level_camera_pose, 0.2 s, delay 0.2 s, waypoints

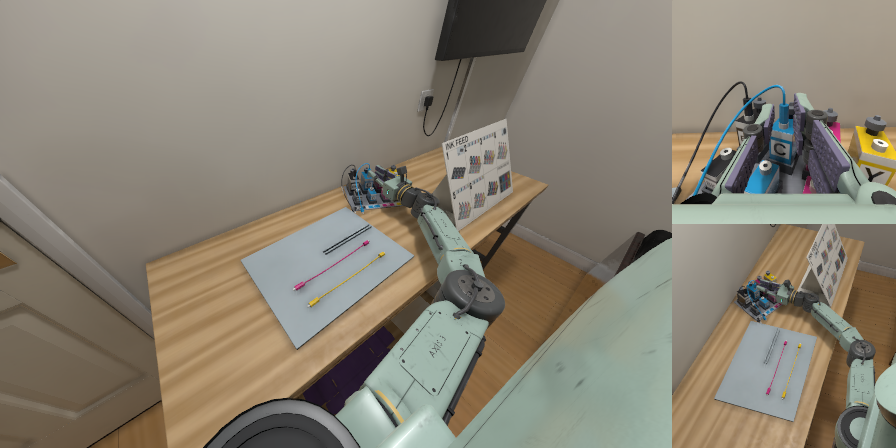R 152 420 775, -52 -1 86, 86 -2 52, 22. Base. Head -32 41. Camera 531, 0 66 75, 100 0 0
R538605444448499586586498552022 B500500500 E500500

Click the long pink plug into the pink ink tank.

R547595429448499585585498552022
